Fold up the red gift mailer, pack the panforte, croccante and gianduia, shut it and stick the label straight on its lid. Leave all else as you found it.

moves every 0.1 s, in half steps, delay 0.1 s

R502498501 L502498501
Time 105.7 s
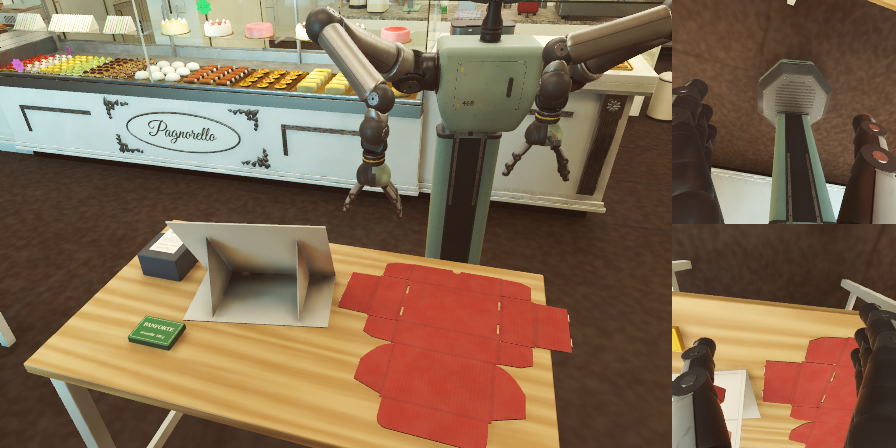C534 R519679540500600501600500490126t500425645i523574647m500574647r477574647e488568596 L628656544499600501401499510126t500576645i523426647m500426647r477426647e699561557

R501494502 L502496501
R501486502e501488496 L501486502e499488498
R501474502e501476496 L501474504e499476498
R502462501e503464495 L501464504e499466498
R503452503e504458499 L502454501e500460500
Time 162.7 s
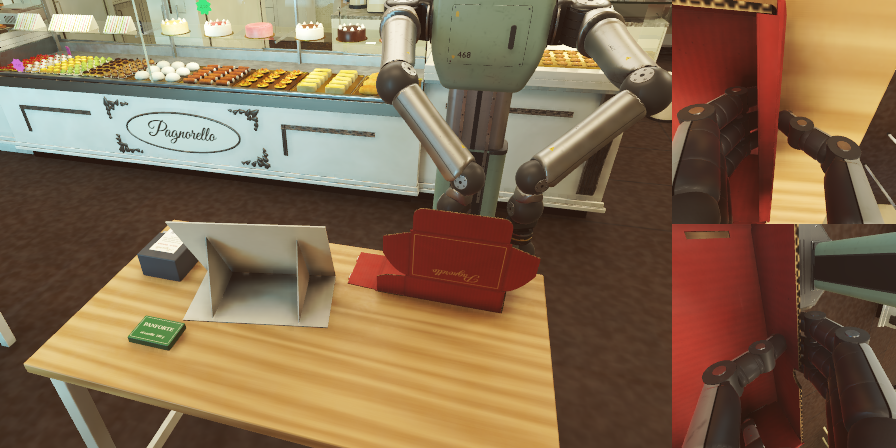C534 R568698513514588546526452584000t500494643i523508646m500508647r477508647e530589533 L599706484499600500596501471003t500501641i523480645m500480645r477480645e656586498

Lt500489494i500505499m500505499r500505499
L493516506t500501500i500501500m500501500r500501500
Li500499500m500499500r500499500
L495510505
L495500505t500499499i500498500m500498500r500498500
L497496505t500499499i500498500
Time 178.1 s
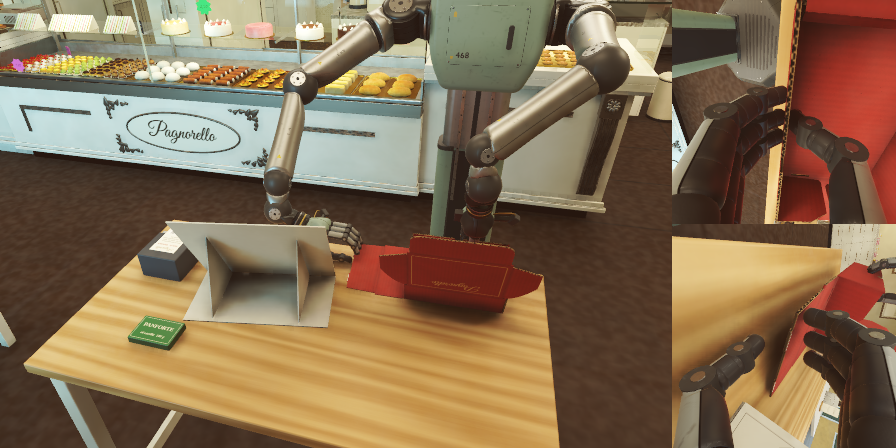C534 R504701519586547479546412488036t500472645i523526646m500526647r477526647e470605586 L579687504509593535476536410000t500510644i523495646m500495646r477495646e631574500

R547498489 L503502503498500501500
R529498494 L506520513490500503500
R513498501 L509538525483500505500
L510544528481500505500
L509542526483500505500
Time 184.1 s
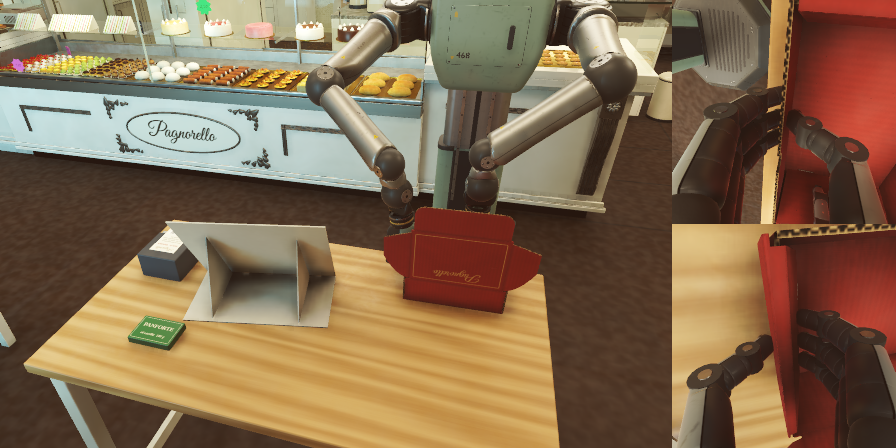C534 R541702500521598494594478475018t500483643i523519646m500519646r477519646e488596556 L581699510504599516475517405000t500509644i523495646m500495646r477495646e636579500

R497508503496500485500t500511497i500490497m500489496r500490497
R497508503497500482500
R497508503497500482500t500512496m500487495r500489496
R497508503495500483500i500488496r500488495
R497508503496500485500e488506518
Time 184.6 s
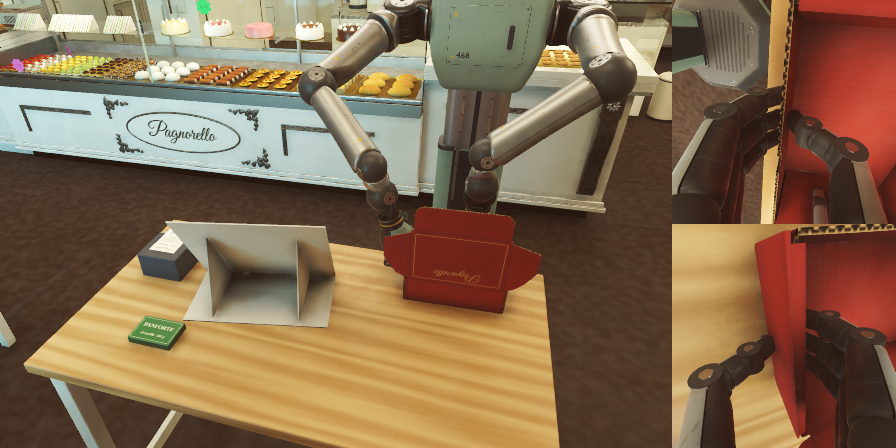C534 R541702500535593491590464476017t500484642i523519646m500519646r477519646e483598562 L581699510504599516475517405000t500509644i523495646m500495646r477495646e636579500

R499506502497500490500t500512496i500487495m500485495r500486495
hold
R501506502t500512496i500485494m500484494r500485494
hold
Rt500513496m500485494
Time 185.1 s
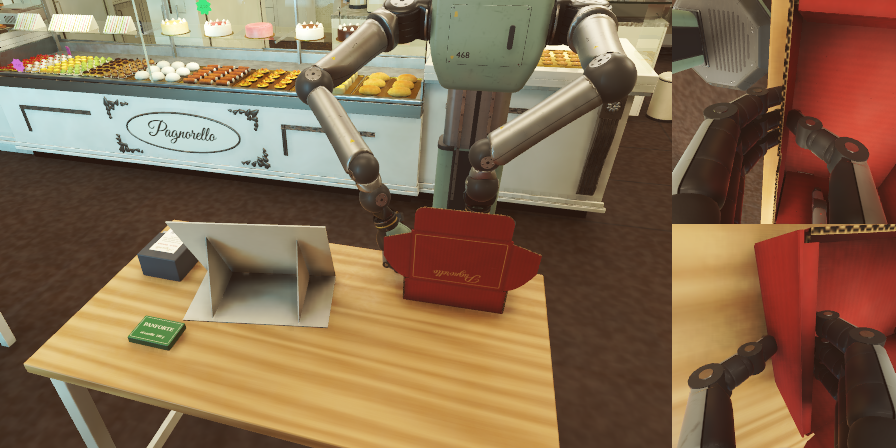C534 R540703500540591490588458477014t500486641i523518646m500517646r477518646e481599564 L581699510504599516475517405000t500509644i523495646m500495646r477495646e636579500

R501506502498500494500
R501506502496500487500t500514495m500485494r500486495
R501506502496500485500
Rt500514494i500487495r500487495
R502504501499500496500
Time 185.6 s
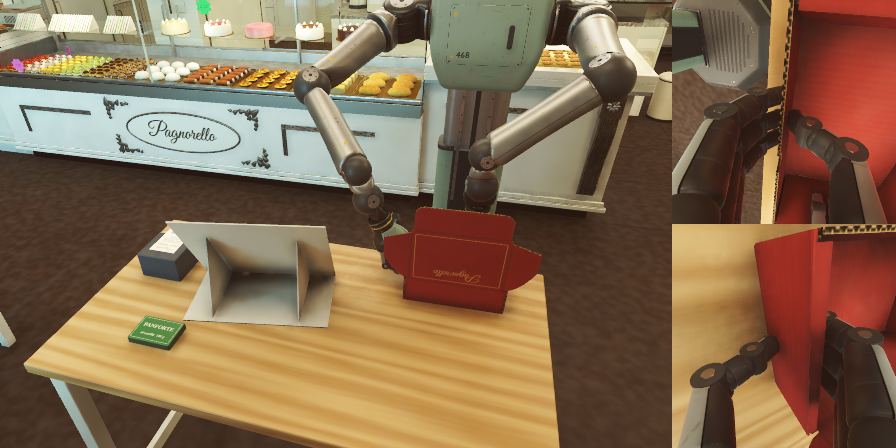C534 R540703500547587487584451478009t500488641i523515645m500515645r477515645e479600567 L581699510504599516475517405000t500509644i523495646m500495646r477495646e636579500

R504504501
hold
R504504501502500506500
R508504500507500519500
R510504499510500528500t500512496m500486494r500487495 Lt500478488m500516491r500517491
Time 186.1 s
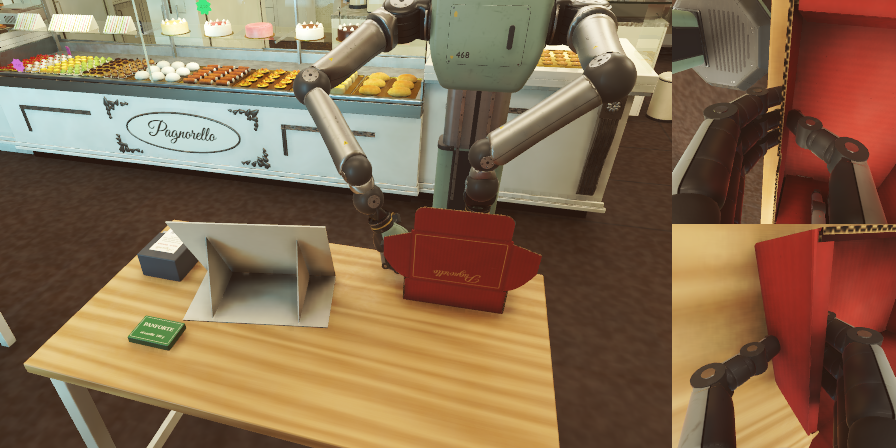C534 R540703500544589488586454478008t500488641i523515645m500514645r477515645e479600567 L581699510504599516475517405000t500509644i523495646m500495646r477495646e636579500

R510506499509500533500t500515495i500487495m500484494r500486494
R508508500507500533500
R508508500509500533500t500517493i500489497m500487495r500488496
R506510500510500535500
R506512500510500535500t500519492i500492498m500489496r500490497
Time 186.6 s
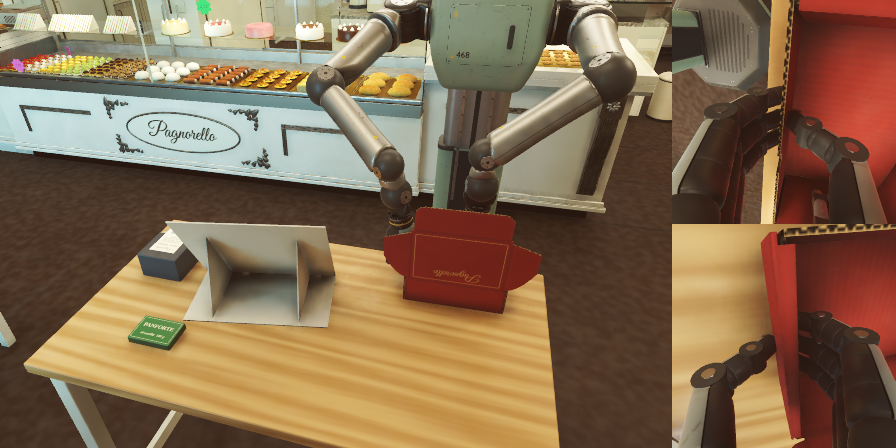C534 R541703500516599496595483475008t500486643i523511644m500511644r477511644e488596556 L581699510504599516475517405000t500509644i523495646m500495646r477495646e635579500

R506514500508500529500
R502518501
R501522502502500506500t500523488m500492498r500493498
R501526502
R504524501t500521489i500491497m500490497r500491497
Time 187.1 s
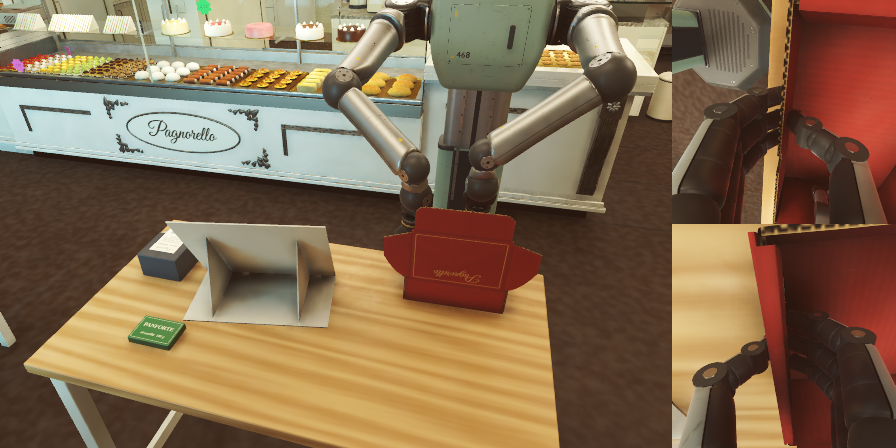C534 R540704500500600500597500475003t500488642i523510644m500509644r477510643e498596548 L581699510504599516475517405000t500509644i523495646m500495646r477495646e635579500

hold
hold
hold
R507518502t500514494i500494498m500493498r500494498
R507516502t500503499i500499500m500498500r500498500e509502495
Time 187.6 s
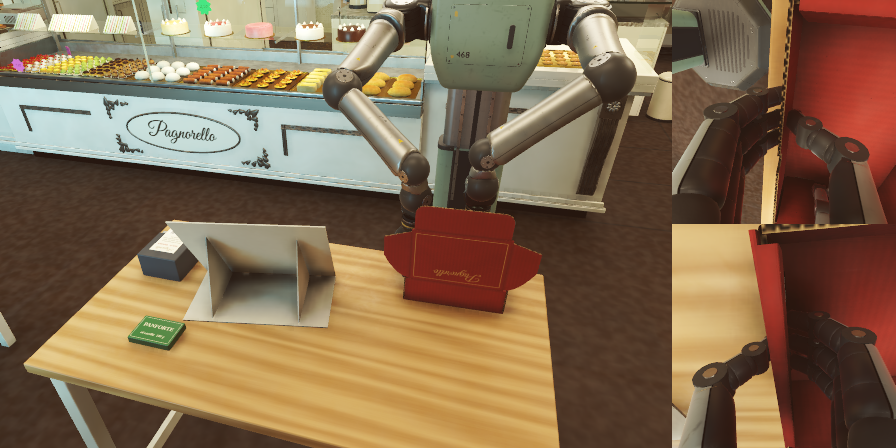C534 R540705500500600500597500475003t500489641i523510644m500510644r477510644e499596548 L581699510504599516475517405000t500509644i523495646m500495646r477495646e635579500

R507514502t500499500i500501500m500501500r500501500
R506510500
R504500501i500501500m500501500r500501500
R505496503t500500499i500501500m500501500r500502500
Rt500498500i500504500m500504500r500504500
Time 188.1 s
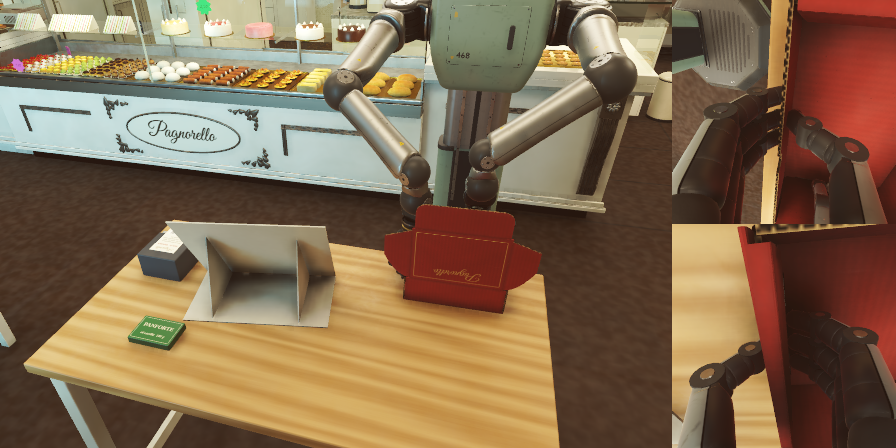C534 R541706500500600500597500475008t500486642i523511644m500511645r477511644e499596547 L581699510504599516475517405000t500509644i523495646m500495646r477495646e636579500

R504488501t500493501i500508501m500509501r500508501
R502450499t500490502i500509502m500509502r500508502
R498412499t500489503i500507502m500507502r500507502
R478406504499500496500t500495502i500505502m500504501r500505502
R465424510500498494500i500503501r500503501
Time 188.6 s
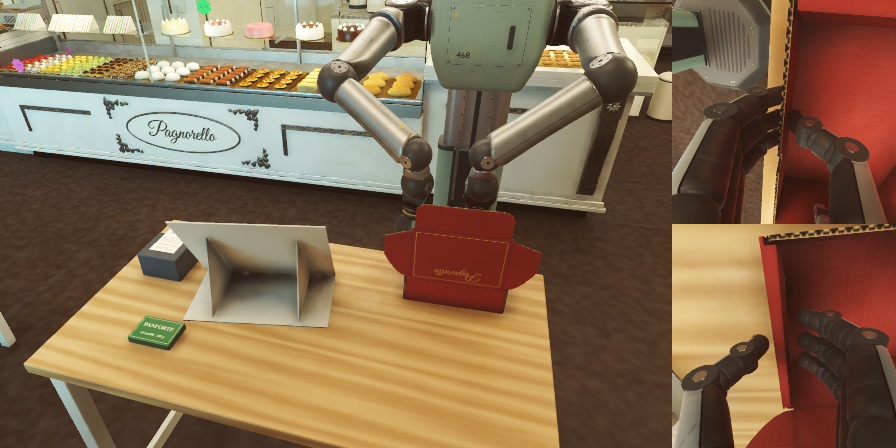C534 R540693500500600499597500475027t500475644i523520646m500521646r477520646e496591547 L581699510504599516475517405000t500509644i523495646m500495646r477495646e636579500

R473454507m500502500
R491486505499500498500r500501500
R502500501
hold
hold
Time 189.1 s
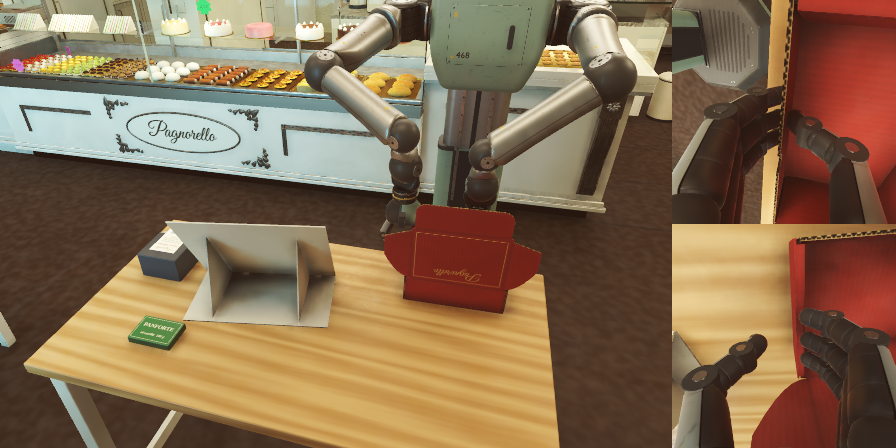C534 R536685501503600499597497475030t500475645i523522647m500523646r477523647e488585552 L581699510504599516475517405000t500509644i523495646m500495646r477495646e636579500

hold
hold
R499500502
hold
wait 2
R503508503
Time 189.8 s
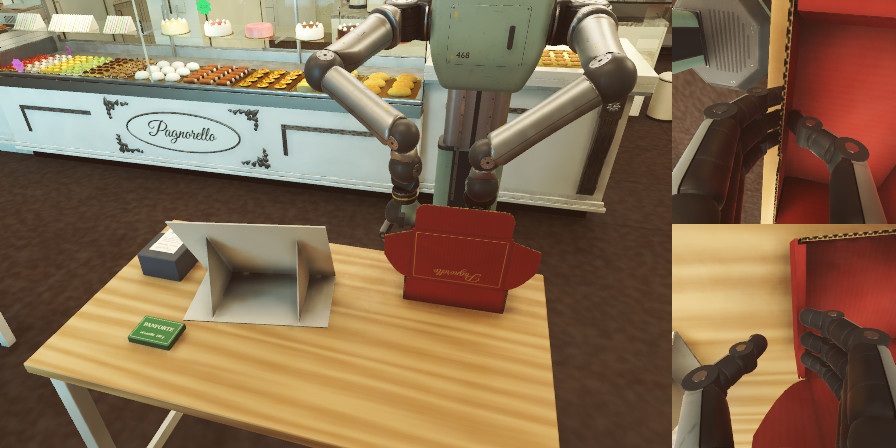C534 R535685501503600499597497475030t500475645i523522647m500523646r477523647e488585552 L581699510504599516475517405000t500509644i523495646m500495646r477495646e636579500

R505516503
R505518503
R502514501
R501508502
R499504502500502500500
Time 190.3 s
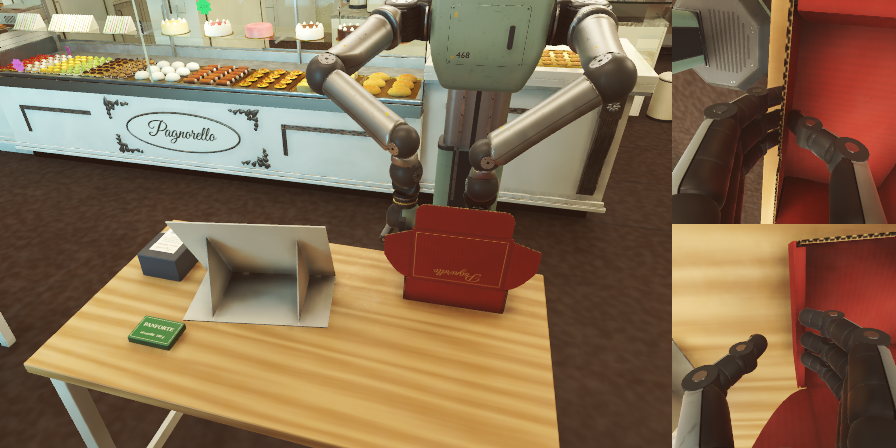C534 R536689501503600499597497476030t500475645i523522646m500523646r477523646e489587552 L581699510504599516475517405000t500509644i523495646m500495646r477495646e636579500

hold
Ri500502500
R501506502
R501512502i500502501
R499516502
R497520503m500501501
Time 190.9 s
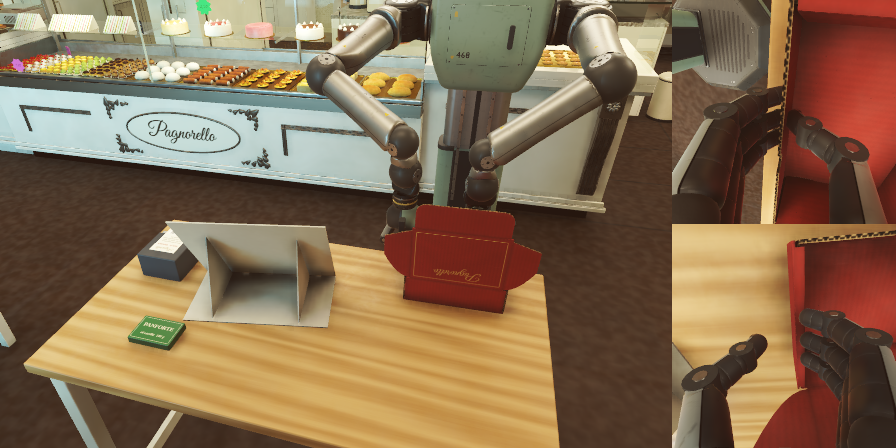C534 R536689501504600499597496475029t500475645i523523646m500522646r477522646e489588552 L581699510504599516475517405000t500509644i523495646m500495646r477495646e636579500

R497524503502500501500
R495524504m500502502r500502502
R495514504i500498500
hold
Ri500496499m500497499r500497499
